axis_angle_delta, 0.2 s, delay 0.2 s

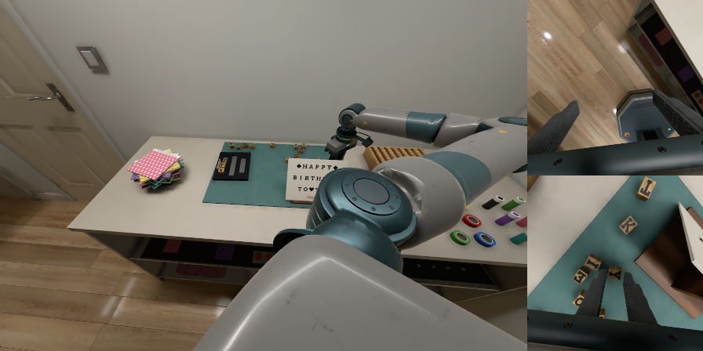R 172 -709 42, 0 0 -100, 40 92 0, 30. L 579 218 262, 0 0 -100, 0 -100 0, 128. Base. Head -55 46. Camera 99 -68 592, 40 -57 -72, -82 -57 0

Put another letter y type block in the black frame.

right position: 0.0 0.0 -1.1; rotation: -0.02 -0.78 0.62 0.8; gripper: 1.9
left position: 0.0 0.0 0.0; rotation: -0.70 -0.69 -0.17 0.1
base: 0.0 0.0 0.0
